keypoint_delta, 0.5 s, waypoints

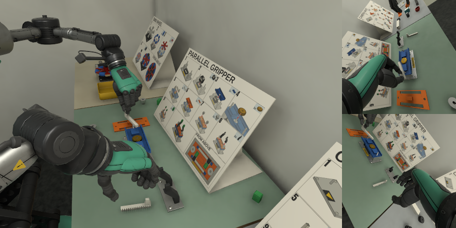R -82 362 296, 0 100 0, 66 0 75, 40, tips 15 19 124, 21 74 126, 4 74 125, -12 75 122, -28 77 109. L -144 405 645, -1 100 0, -64 0 77, 0, tips 15 -38 124, 16 -57 125, 7 -45 63, -10 -43 56, -22 -41 51. Base. Camera 1342, 1 55 84, 100 -2 0

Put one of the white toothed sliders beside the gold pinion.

R500500500497500497503500503t500500500i500500500m500500500r500500500l500500500 L513511450507501504494501497t502487496i502512495m500500500r500500500l500500500 B500500500
